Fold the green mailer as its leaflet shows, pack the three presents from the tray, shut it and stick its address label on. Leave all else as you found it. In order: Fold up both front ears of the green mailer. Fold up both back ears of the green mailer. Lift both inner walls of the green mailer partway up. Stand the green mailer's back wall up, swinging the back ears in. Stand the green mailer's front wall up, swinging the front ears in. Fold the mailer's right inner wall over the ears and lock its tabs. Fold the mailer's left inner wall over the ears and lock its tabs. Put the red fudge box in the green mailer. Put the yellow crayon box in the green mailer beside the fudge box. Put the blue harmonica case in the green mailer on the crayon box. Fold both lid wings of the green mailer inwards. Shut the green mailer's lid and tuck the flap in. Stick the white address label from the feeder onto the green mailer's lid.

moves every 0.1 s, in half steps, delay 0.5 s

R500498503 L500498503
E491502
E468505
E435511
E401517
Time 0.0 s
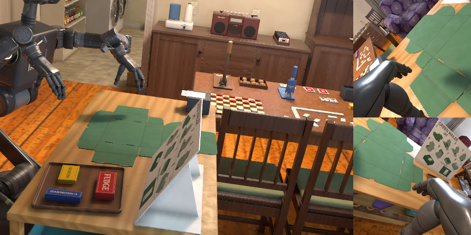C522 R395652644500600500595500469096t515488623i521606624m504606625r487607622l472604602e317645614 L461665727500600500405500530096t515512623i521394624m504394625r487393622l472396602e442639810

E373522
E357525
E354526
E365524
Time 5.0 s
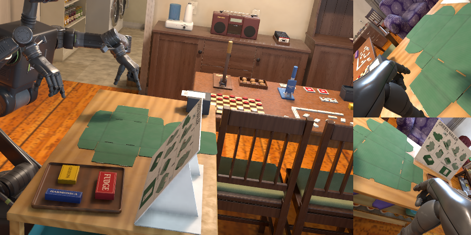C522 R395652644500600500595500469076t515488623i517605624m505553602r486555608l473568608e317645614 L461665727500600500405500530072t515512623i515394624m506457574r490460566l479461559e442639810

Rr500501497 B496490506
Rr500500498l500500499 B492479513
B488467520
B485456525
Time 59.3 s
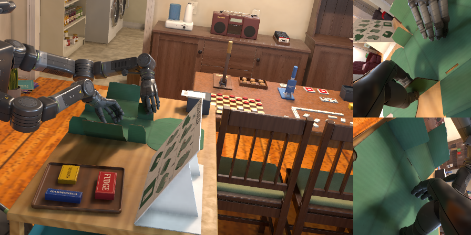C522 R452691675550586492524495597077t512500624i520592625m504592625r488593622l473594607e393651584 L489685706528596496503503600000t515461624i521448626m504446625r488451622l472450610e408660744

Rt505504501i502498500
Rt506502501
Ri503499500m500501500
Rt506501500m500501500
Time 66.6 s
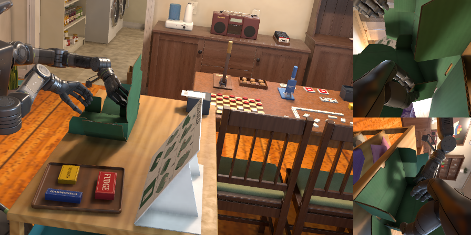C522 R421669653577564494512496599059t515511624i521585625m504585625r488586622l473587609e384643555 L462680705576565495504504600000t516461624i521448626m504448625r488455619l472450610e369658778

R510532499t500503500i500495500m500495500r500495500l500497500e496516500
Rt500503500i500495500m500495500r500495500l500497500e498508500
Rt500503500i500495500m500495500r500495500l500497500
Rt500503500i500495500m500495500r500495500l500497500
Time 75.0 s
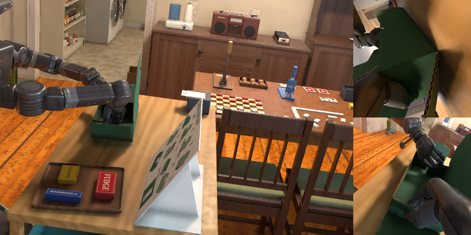C522 R449680647474596504502496600000t516534624i521549625m504549625r488549622l472550609e395639589 L463681704593537503496504600000t516460624i526448626m504447625r488453621l472450610e361666778

R502464500t500490500i499515501m500511500r500512500l499510500
R504440498500500498500t499486500i500518500m500514500r500515500l499514501
R504436496499500490500t499491500m500512500 Li502515494
R498446494499500480500t500497500i500509499m500510500r500509500l500510500
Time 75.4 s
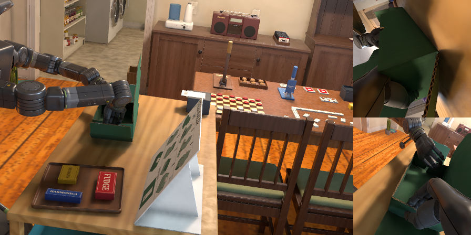C522 R449680647474596504503496600005t516532625i521551626m504551625r488551622l472553609e395639589 L463681704593537503496504600000t515460624i526448626m504447625r488453621l472450610e361666778

R491462491500502470500t500502500i500504499l501507500
R487472491499502462500t500503500e481482409
R485480491499502460500e478482415 Li498516492
R485482493499500460500r500501500e477484427
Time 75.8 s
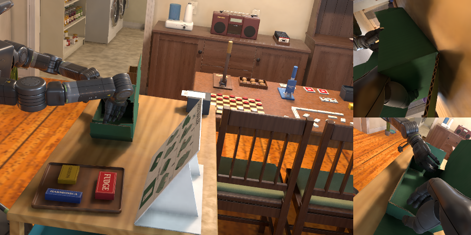C522 R450671647476597504502496600033t515519625i521568626m504566625r488566622l472567610e395634590 L463681704593537503496504600000t515459624i518447626m504447625r488453621l472450610e361666778

R487484493501500460500e475490434
R489486491501500460500
R491488491499502460500 Lt504476489i493517493
R491490491499502462500
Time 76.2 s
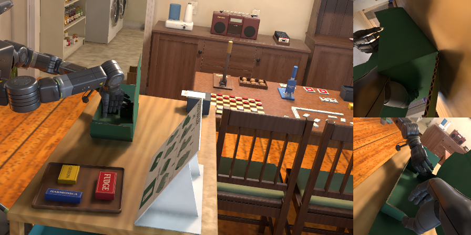C522 R449665645501600503503497600035t515522625i521572625m504572625r488571622l473574610e392630573 L463681704593536503496504600000t516459624i523447626m504447625r488452622l472450610e361666778

R491490491499502462500
R493490490499500460500 Lt506477489i499516492r500501500
R493492490499500460500
R493492490499502462500e478488470
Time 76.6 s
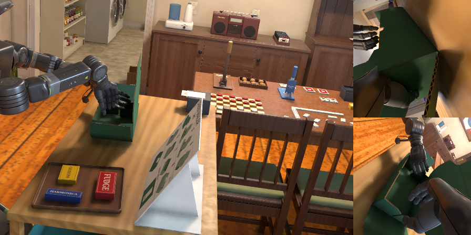C522 R449662643530595503502496600035t515522625i521572625m504572625r488572622l473574610e387628561 L463681704593536503496504600000t516460624i525448626m504447625r488452622l472450610e361667778

R494494494500502476500 Li494517492
hold
hold
Li493518491
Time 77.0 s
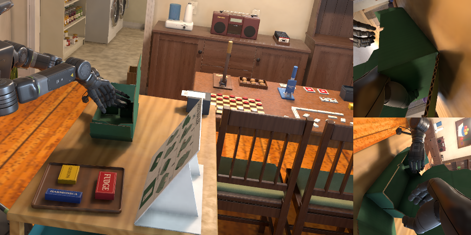C522 R448660642556583502502497600035t515522625i521572625m504572625r488572622l473574610e382626552 L463681704593537503496504600000t516460624i525448626m504447625r487453622l472450610e361666778

R500498500500498500500
Re506530502
Re510560503 Lt506476489i499515493
Re511574507
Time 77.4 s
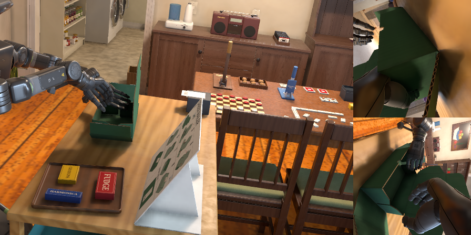C522 R448659641564577501503496600035t515522625i521572625m504572625r488572622l473574610e380625550 L463681704593536503496504600000t517460624i527449625m505447625r487453622l472450610e360667778

Re509574513
Re509574519 Li496517492
Re510574523
R500500498e508574527
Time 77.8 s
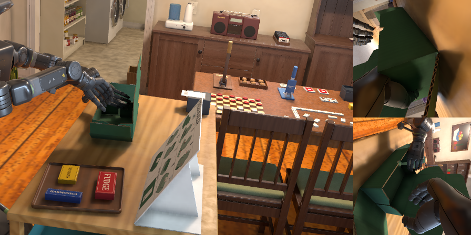C522 R448659641564577502502496600035t515522625i521572625m504572625r488572622l473574610e380627550 L463681704593537503496504600000t516460624i520448625m504447625r487453622l472450610e361666778

Re506572534 Li501514494
Re505566538 Li502513495
hold
Re501516512
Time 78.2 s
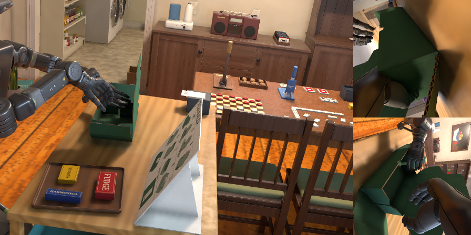C522 R448659641564577502502496600035t515522625i521572625m504572625r488572622l473574610e382643552 L463681704593537503496504600000t516460624i520447625m504447625r487453622l472450610e360666778

Li501515494m500507496
hold
hold
R497496488512508505500t500497500i500503500m500503500r500503500l500503500
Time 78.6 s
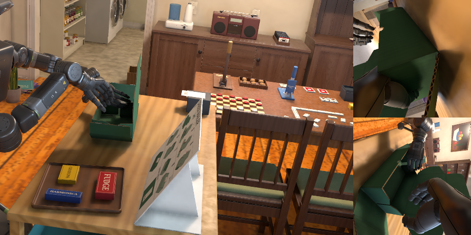C522 R448659641564577502502496600035t515522625i521572625m504572625r488572622l473574610e383659560 L463681704593537503496504600000t516459623i519447626m504447625r487453622l472450610e361666778

R496492476525516512500t500494500i500506500m500506500r500506500l500506500 Lt505477490i498516493
R494490470531520516500i500505500
R494490472533520514500
R494490472533520514500 Li503513495m501508496
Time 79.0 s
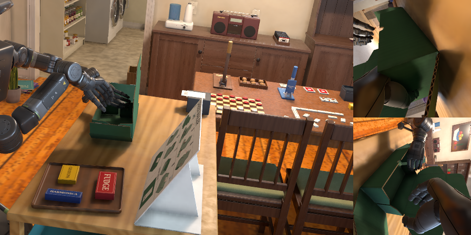C522 R448659641564577502502496600035t515522625i521572625m504572625r488572622l473574610e383659560 L463681704593537503496504600000t516459624i521447626m504447625r487453622l472450610e361666778

R494492472531520516500
R494492472531520516500
R494492474531520514500 Lt505477490i501515494
R494490472531520514500
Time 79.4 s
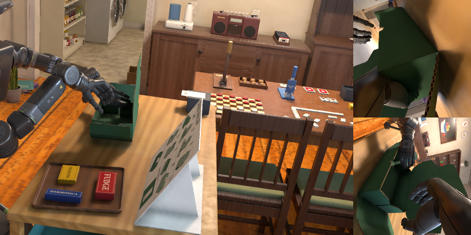C522 R447657637558581510515477596046t515517625i521577625m504577625r488578622l473580610e380664556 L463681704593537503496503600000t516459624i516447625m504447625r487453622l472450610e361666778

R494492472531518514500
R494492472533518516500
R494494472531520516500
R494494474531520514500
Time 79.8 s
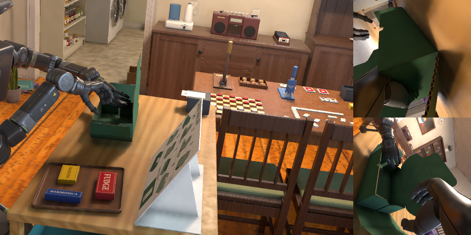C522 R446656632551583520530461587046t515516625i521577625m504578625r488578622l473580610e376669553 L463681704593537503496503600000t516459624i519447626m505446625r487453622l472450610e361666778

R492498475531520514500
R490504475531520516500
R490508475531518516500
R488512477531518514500
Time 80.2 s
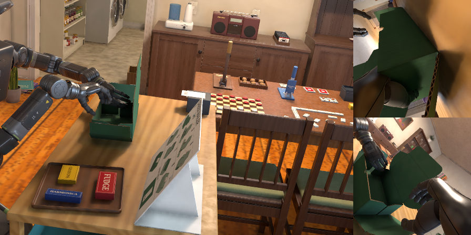C522 R444654626546582534548445569046t515516625i521577625m504578625r488578622l473580610e369676550 L463681704593537503496503600000t516459624i518447626m505446625r487453622l472450610e361666778

R486514477531520514500
R484518477531520516500 Lt504477489r500499500
R484518479531520516500
R484520479531520514500
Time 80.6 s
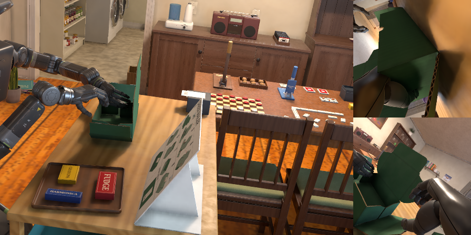C522 R442655622542578546563438547046t515516625i521577625m504578625r488578622l473580610e362683549 L463681704593537503496503600000t516459624i518447626m505446625r487453622l472450610e361666778

R484518479531520514500
R486518479531518514500 Lt504478490i502516493m500508496
R486520479531518514500
R484528479529518514500
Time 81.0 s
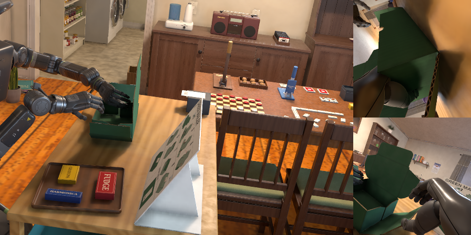C522 R439658617542571557574437523046t515516625i521577625m504578625r488578622l473580610e354691550 L463681704593537503496503600000t515459624i518447626m505446625r487453622l472450610e361666778

R484536479525516514500
R489558481519512511500
R493578482510508505500
R505586490
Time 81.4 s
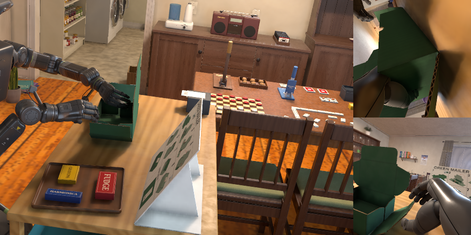C522 R436662613544561566582443498046t515516625i521577625m504578625r488578622l473580610e345700554 L463681704593537503496503600000t516459624i519447626m504446625r487453622l472450610e361666778

R522574500
R545548515
R562522528
R568506531500500500500
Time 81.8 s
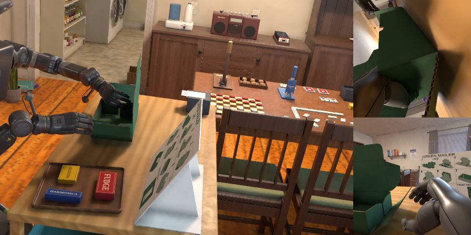C522 R433670610546555570585450484046t515516625i521577625m504578625r488578622l473580610e336706557 L463681704593537503496504600000t516459624i520447626m504446625r487452622l472450610e361666778

R562502532
R545498539500498498500
R526496548498496494500
R512490553493494490500
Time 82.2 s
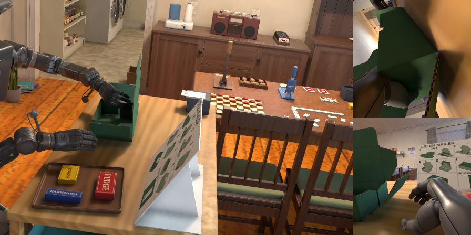C522 R440683611546554570585450483047t515516625i521577625m504578625r488578622l473580610e331709560 L463681704593537503496503600000t516459624i520447626m504446625r487452622l472450610e361666778

R510486555491494487500
R508480554487490483500 Lt502478490
R508478550482484479500
R507478542480480477500
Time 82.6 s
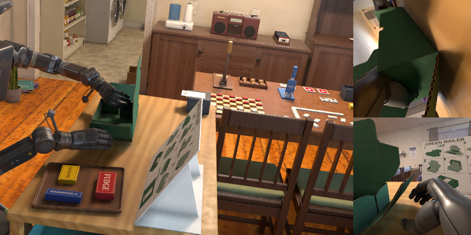C522 R451684620546554571584449485047t515516625i521577625m504578625r488578622l473580610e343708568 L463681704593537503496504600000t516459624i520447626m504446625r487452622l472450610e361666778

R507480536478476476500
R504482534478476478500e539456461
R504484530476476478500e539452463
R502488526476478480500
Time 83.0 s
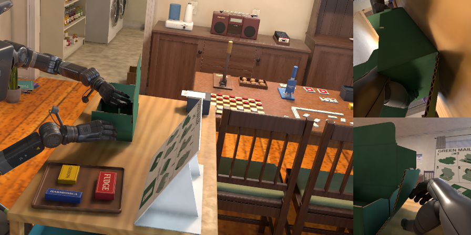C522 R453680631547555569578438496046t515516625i521577625m504578625r488578622l473580610e349706570 L463681704593537503496504600000t515459624i520447626m504446625r487452622l472450610e361666778

R502488524474478478500
R500492524474482478500i501501500
R498494524472484478500i502502500
R498498526470486478500
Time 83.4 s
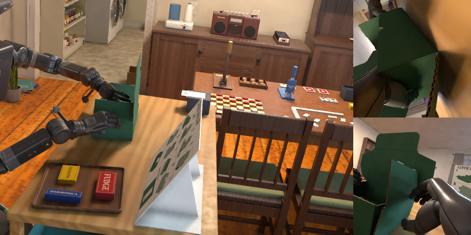C522 R454677638545558568568428516046t515516625i520577625m504578625r488578622l473580610e355700564 L463681704593537503496504600000t515459624i520447626m504447625r487452622l472450610e361666778

R498498526468488478500i503507501
R498498526466488478500i503510502
R500500526467488482500i503513503
R504500526465490489500i503517503
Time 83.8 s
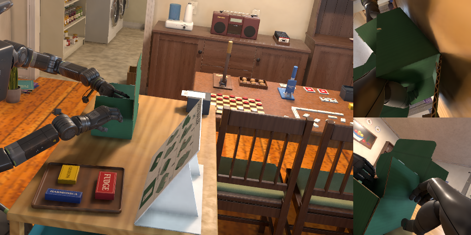C522 R455675642547563561550424541044t515516625i520572624m504578625r488578622l473580610e363689557 L463681704593536503496503600000t515459624i520446626m504447625r487452622l472450610e360666778

R506504528463492493500i503520503
R508508527460492497500i503523503 Lt504476490i500515494m500505497
R510514527458490501500i504525503
R514520525458490503500i504527502
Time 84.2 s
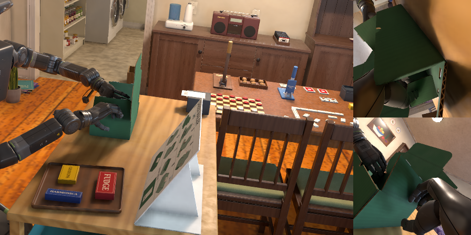C522 R455675644553569550535429561041t515516625i520566623m504578625r488578622l473580610e368682555 L463682705593536503496503600000t515460624i520447626m504448625r487452622l472450610e360666778

R516526525458490503500i504529502 Lt505473489i498512495m500502499
R518530523458490503500i504531501
R514536523460490503500i504531501 Lt504471488i497513494m500503499
R511540519472494504500i505534501
